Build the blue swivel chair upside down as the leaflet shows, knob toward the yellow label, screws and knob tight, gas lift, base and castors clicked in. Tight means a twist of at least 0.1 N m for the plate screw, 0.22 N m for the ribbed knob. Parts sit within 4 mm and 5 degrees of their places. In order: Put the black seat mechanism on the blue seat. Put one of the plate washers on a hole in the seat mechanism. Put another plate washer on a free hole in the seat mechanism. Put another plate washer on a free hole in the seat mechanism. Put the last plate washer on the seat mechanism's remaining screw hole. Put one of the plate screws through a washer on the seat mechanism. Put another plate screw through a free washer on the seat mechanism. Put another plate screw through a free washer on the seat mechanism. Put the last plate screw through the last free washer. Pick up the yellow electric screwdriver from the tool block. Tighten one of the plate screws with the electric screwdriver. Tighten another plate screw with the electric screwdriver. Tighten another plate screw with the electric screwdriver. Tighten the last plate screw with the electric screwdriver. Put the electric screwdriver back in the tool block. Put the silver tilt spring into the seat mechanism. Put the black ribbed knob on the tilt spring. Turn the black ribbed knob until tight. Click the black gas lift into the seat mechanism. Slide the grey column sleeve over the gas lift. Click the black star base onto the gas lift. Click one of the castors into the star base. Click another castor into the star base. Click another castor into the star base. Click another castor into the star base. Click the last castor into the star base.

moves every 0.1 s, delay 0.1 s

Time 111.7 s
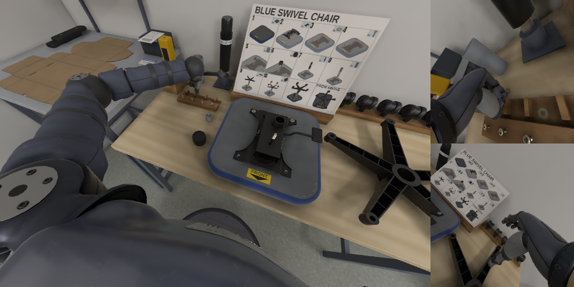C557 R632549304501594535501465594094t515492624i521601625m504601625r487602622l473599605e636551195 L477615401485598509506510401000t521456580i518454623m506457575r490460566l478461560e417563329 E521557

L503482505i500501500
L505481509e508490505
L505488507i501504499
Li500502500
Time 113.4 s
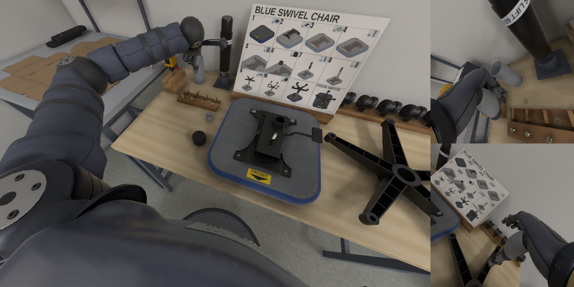C557 R632549304501594535501465594094t515492624i521601625m504601625r487602622l473599605e636551195 L478588403485598509506510401000t521456580i517453624m506457575r490460566l478461560e419552331 E521557

L500486500
L500494500
hold
hold
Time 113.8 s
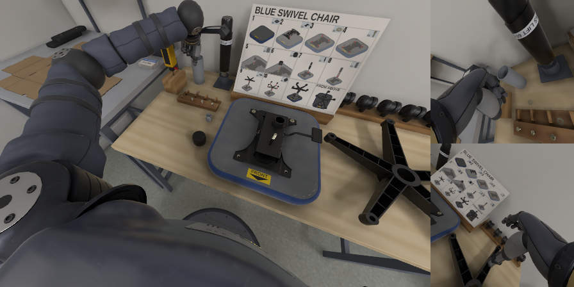C557 R632549304501594535501465594094t515492624i521601625m504601625r487602622l473599605e636550195 L478581403485598509506510401000t521456580i517453624m506457575r490460566l478461560e420549331 E521557

hold
Lt500499507i499490503
Lt498507527i497471505
Lt496530542i497458503
Lt494553534i499454497l501500500
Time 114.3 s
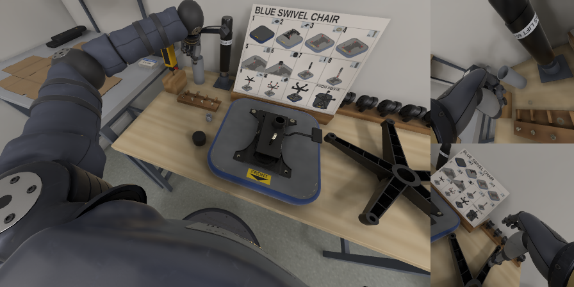C557 R632549304501594535501465594094t515492624i521601625m504601625r487602622l473599605e636550195 L478581403485598509506510401000t520458599i515434628m506457575r490460566l478461560e420549331 E521557

Lt496547515i500468495
hold
L500499500t500510498
Lt500504499
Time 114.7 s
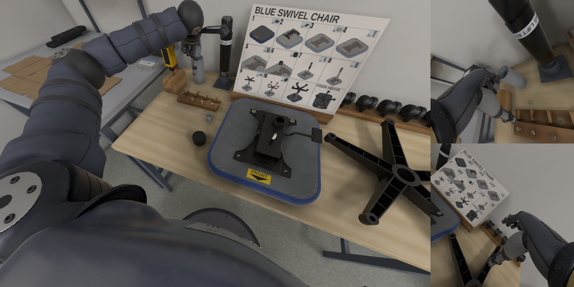C557 R632549304501594535501465594094t515492624i521601625m504601625r487602622l473599605e636550195 L478581403485598509506510401067t515509624i515396624m506457575r490460566l479462560e420549331 E521557

hold
hold
L499500498t500496501i500504501
L498500496500498499500t500489501i500512501
L497501493500497499500t500489501i500512501
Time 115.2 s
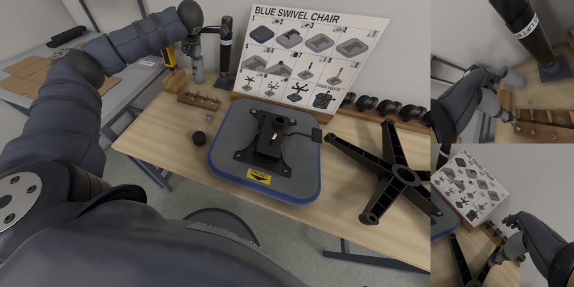C557 R632549304501594535501465594094t515492624i521601625m504601625r487602622l473599605e636550195 L478581403485598509507510401066t515509624i515400625m506457575r490460566l479462560e419549331 E521557

L497502492499496499500t500489499i500508498
L496505491499495498500t500490494i500509489
L496508491499494498500t500488487i501511483
L495511491499492498500t500489484i501510485
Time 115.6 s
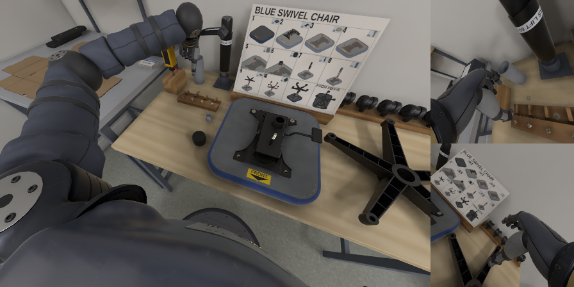C557 R632549304501594535501465594094t515492624i521601625m504601625r487602622l473599605e636550195 L477583399487599507514509401042t515493621i515417619m506457575r490460566l479462560e418550330 E521557

L495514492498491497500t501489488i502509492
L496518494498490497500t501488494i501510498
L498521496499489497500t501490498i501505500
L500523500499490497500t500497499i500505500
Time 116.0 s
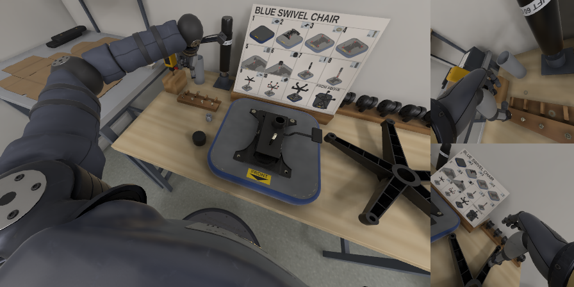C557 R632549304501594535501465594094t515492624i521601625m504601625r487602622l473599605e636550195 L475590396490599503528506404020t516478607i517429608m506457575r490460566l479462560e417553330 E521557

L500524505499490496500i500503500e506508502
L501524508499490496500t500501500e508505503
L503523509499490497500t501498500i500501500e512508504
L504521509500491497500t500499500
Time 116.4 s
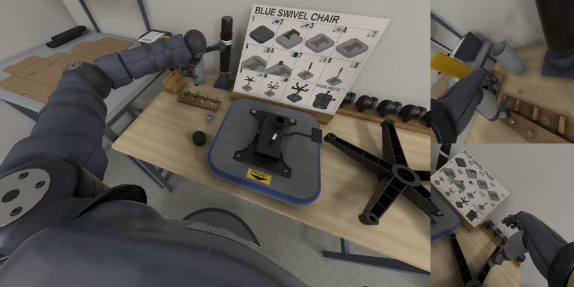C557 R632549304501594535501465594094t515492624i521601625m504601625r487602622l473599605e636550195 L476600398495600501542503409017t516477606i517433608m506457575r490460566l479462560e419556331 E521557

L504520509500492498500t500498500i500503499m500500498r500500499l500499499
L503517508500494498500t500498500i500501500m500500499r500500499l500499500
L503514507500495498500i500502499
L501510506500496498500i500499500m500500501r500500501
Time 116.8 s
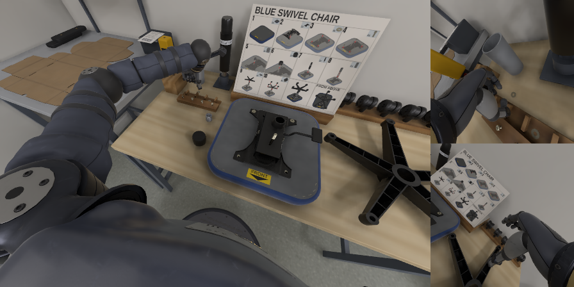C557 R632549304501594535501465594094t515492624i521601625m504601625r487602622l473599605e636550195 L477608402499600500552500415014t517474606i517434608m506457573r490460565l478461559e425561332 E521557

L501508504500498499500
L500506503
L500504501501499500500
L500502500
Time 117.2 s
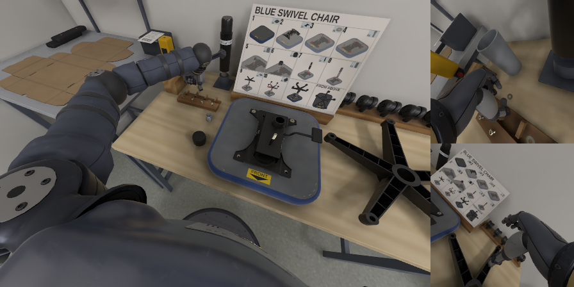C557 R632549304501594535501465594094t515492624i521601625m504601625r487602622l473599605e636550195 L478612404500600500555500416013t517473606i517433607m506457574r490460566l478461560e427562333 E521557

L500501500500500500500
hold
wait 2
L501503499
L501507499
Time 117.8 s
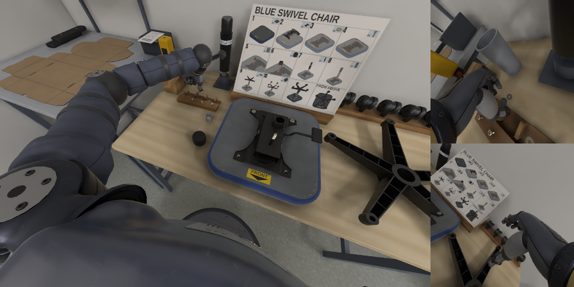C557 R632549304501594535501465594094t515492624i521601625m504601625r487602622l473599605e636550195 L478612404500600500555500416013t517473606i517433607m506457574r490460566l478461560e427563333 E521557

L501511499
L501514500
L501513500
L500511500
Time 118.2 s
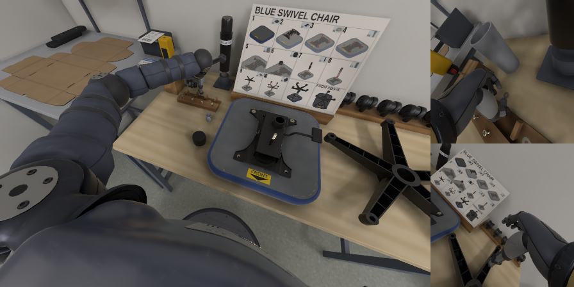C557 R632549304501594535501465594094t515492624i521601625m504601625r487602622l473599605e636550195 L478616403500600500555500417013t517473606i517433607m506457574r490460566l478461560e427565333 E521557

L500508499
L500504500
L500504500
hold
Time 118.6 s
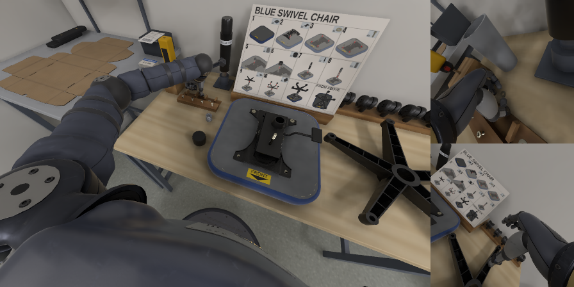C557 R632549304501594535501465594094t515492624i521601625m504601625r487602622l473599605e636551195 L478619404500600500555500417013t517473606i517433607m506457574r490460566l478461560e428566333 E521557

hold
Lt501495501i500504501
hold
Lt501496500i501504501
Lt500497500i500505501
hold
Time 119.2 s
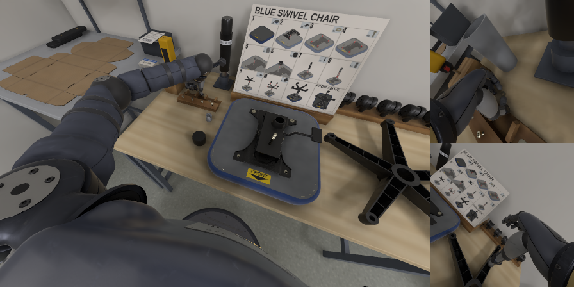C557 R632549304501594535501465594094t515492624i521601625m504601625r487602622l473599605e636551195 L478619404500600500555500417008t517470607i518437608m506457574r490460566l478461560e428566333 E521557

L500504499t500498500i500505500
Lt500497500i500505500
hold
Lt500501500i500501500
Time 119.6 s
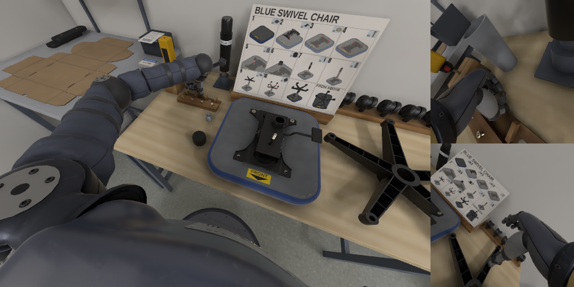C557 R632549304501594535501465594094t515492624i521601625m504601625r487602622l473599605e636551195 L478619404500600501555500417003t517467607i518442608m506457574r490460566l478461560e428566333 E521557

Lt501498498i501503498m500500499r500500498l501500499
Lm500500497r500500497l501500497
Lt500496499i500504499r500500497
Lt500497499m500500497r500500497l500500497
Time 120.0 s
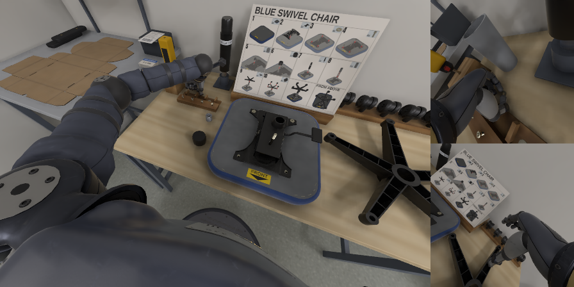C557 R632549304501594535501465594094t515492624i521601625m504601625r487602622l473599605e636551195 L478619404500600501555500417003t518467606i519441607m506457572r490460564l479460558e428566333 E521557

Lm500500497r500500497
Lm500500497r500500497l500500498
Lm500500497r500500497l501499498
hold
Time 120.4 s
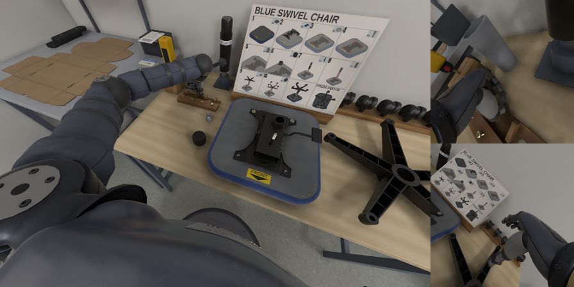C557 R632549304501594535501465594094t515492624i521601625m504601625r487602622l473599605e636551195 L478619404500600501555501417003t518467606i518442608m507456568r490460560l479460555e428566333 E521557

L500503499i501504498m500500497r500499498l500499498
L500502499
L500500499
L500498499m500499499r499499499
L500494499500501500500e498493501
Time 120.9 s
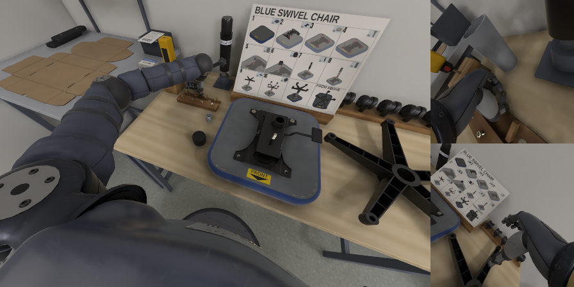C557 R632549304501594535501465594094t515492624i521601625m504601625r487602622l473599605e636550195 L478619403500600500555500416003t518467607i519442607m507456565r490459558l479459553e428566332 E521557

L501489498500502500500
L502485496500505500500
L503481494500509500500
L504478492500513500500
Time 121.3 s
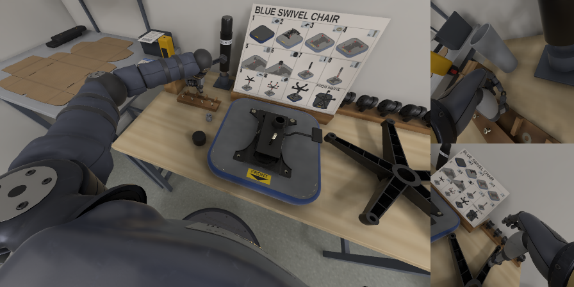C557 R632549304501594535501465594094t515492624i521601625m504601625r487602622l473599605e636551195 L479614402500600500550500413003t518467607i519442607m507456564r490458558l478459553e426563333 E521557

L505476489499516500500
L505473488499517500500
L506473487500518500500
L507473487500518500500
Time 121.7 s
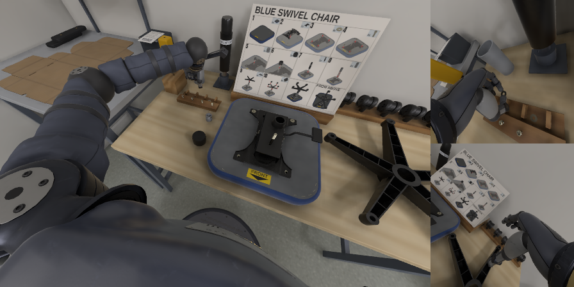C557 R632549304501594535501465594094t515492624i521601625m504601625r487602622l473599605e636551195 L481603397500600500528500404003t518467607i519442607m507456564r490458558l478459553e420559331 E521557

L506473487500518500500
L507474486500518499500
L509475485500519499500e490488496
L511478484499519500500
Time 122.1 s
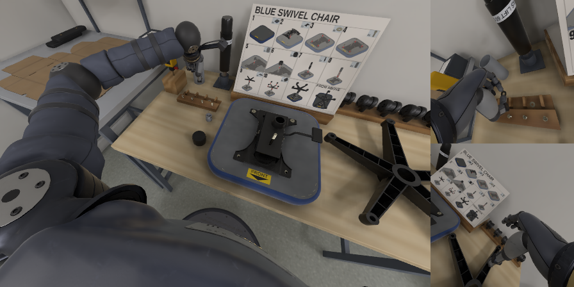C557 R632549304501594535501465594094t515492624i521601625m504601625r487602622l473599605e636551195 L484592391500600500501500400003t518467607i519442607m507456564r490458558l478459553e414556329 E521557

L514480483499518500500
L516483482500518500500
L518484481500518500500
L518485480499518500500
